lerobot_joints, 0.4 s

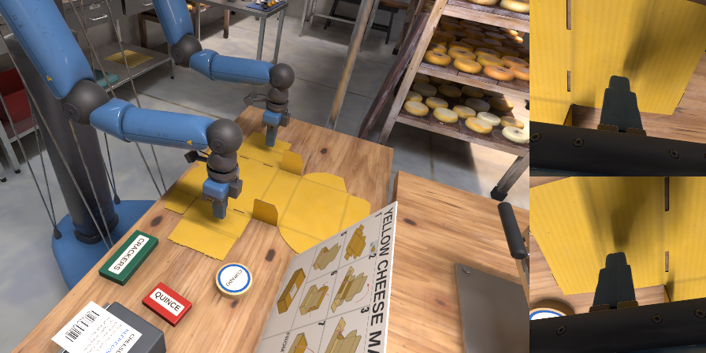R joints -6 16 82 0 -98 5, 531 -169 45, -1 1 -100, -1 100 1, 0. L joints -3 16 82 1 -99 3, 533 188 48, 0 -1 -100, 0 100 -1, 0. Torso joints 736. Base. Camera 770 -690 643, -20 75 -63, 93 36 13
{"right_j1.pos": -5.7, "right_j2.pos": 15.9, "right_j3.pos": 82.0, "right_j4.pos": 0.4, "right_j5.pos": -98.2, "right_j6.pos": 5.0, "right_grip.pos": 0, "left_j1.pos": -3.2, "left_j2.pos": 15.9, "left_j3.pos": 82.4, "left_j4.pos": 0.6, "left_j5.pos": -98.6, "left_j6.pos": 3.3, "left_grip.pos": 0, "t1.pos": 735.8, "forward.pos": 0.0, "left.pos": 0.0, "turn_left.pos": 0.0}

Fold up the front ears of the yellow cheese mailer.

{"right_j1.pos": -2.9, "right_j2.pos": 1.5, "right_j3.pos": 98.6, "right_j4.pos": 0.4, "right_j5.pos": -100.2, "right_j6.pos": 2.3, "right_grip.pos": 0, "left_j1.pos": 0.2, "left_j2.pos": 1.6, "left_j3.pos": 98.8, "left_j4.pos": 0.6, "left_j5.pos": -100.8, "left_j6.pos": 0.2, "left_grip.pos": 0, "t1.pos": 735.9, "forward.pos": 0.0, "left.pos": 0.1, "turn_left.pos": 0.0}
